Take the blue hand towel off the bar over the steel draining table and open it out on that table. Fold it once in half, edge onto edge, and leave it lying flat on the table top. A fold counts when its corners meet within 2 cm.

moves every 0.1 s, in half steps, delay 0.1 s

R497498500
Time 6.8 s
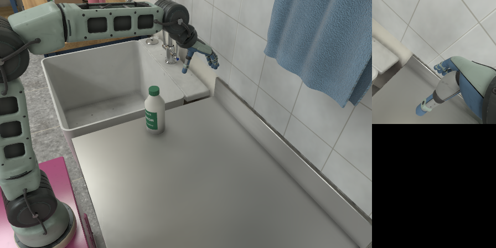C542 R515625459500600500588500547080t513490603i518589604m503590605r489590602l476588586e407573386

Rm500499500
Ri498500500m500484499r500491501l500498501
Ri496500500m500463488r500464495l502480506
Ri496500500m501452468r502446473l505455497
Ri497500500m502463463r502455456l506448474
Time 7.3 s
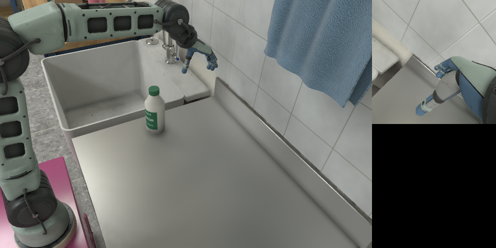C542 R515625459500600500588501547074t513490603i515589604m503564600r489567602l477577590e407573386

Rm502483472l504465460
hold
Rm500498494l500499486
Rt500501500m500500496r500501495l500501495
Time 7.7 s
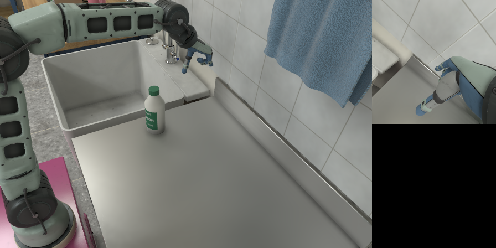C542 R515625459500600500588501547060t513489603i513589604m505537566r491533559l482532552e407573386

R504494492495500497500t500504501i500496501
R511490478484500490500t500517504i500483504m500500497r500500497l501500498
R521486462473498483500t500504501i500496501m500500499r500500499l501500499
R529482450464498478500i500499500
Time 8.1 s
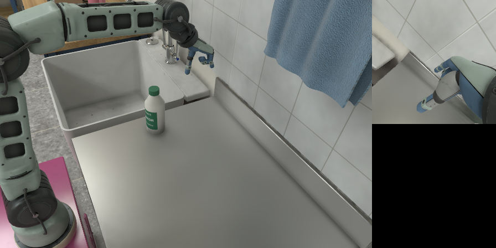C542 R517624456504600492588500547048t513498605i513580606m505537562r491534556l482533550e407573386

R533480442459498474500t500499499i500501499
R535480441457496473500t500502499
R537480437456496471500t500507500i500496500
R537480437456498471500t500502499i500496499
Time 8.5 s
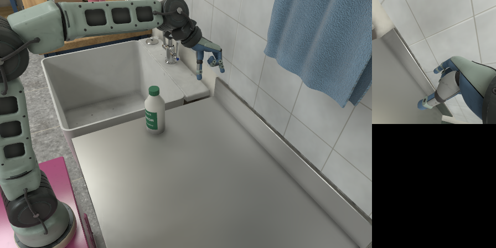C542 R526620443523590463587498550046t513499605i513579606m505537562r491534555l482533550e407573387

R537482437455498472500t500507499
R538482439455498472500t500503500i500496500
R537480441456498471500t500509500i500494500
R536476445455498470500t500504500i500494500
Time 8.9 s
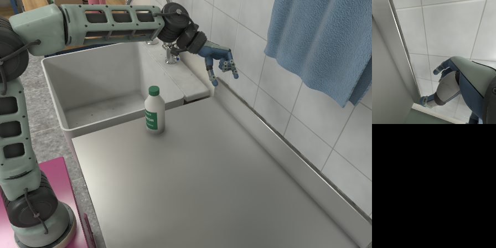C542 R535616428540567437585497552038t513505605i513575605m505537562r491534555l482533550e407573386

R533470455453498471500t500508500
R532464466455498472500t500502500i500495500
R529456479455498472500t500502500i500495500
R527448489456496471500t500503500i500495500
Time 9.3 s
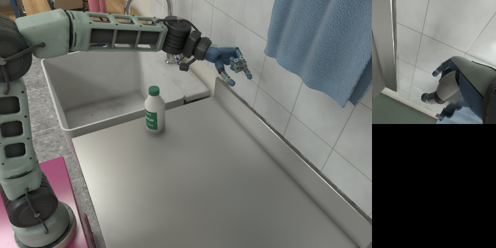C542 R543608419552533421584497554028t513511605i513568605m505537562r491534555l482533550e409573387

R526442497456496471500
R525440503456498471500t500501500
R525440505456498471500t501511498i501488498m500500499r500500499l500500499
R524440504457498473500t500502500i500498500m500500501r501500500l500500501
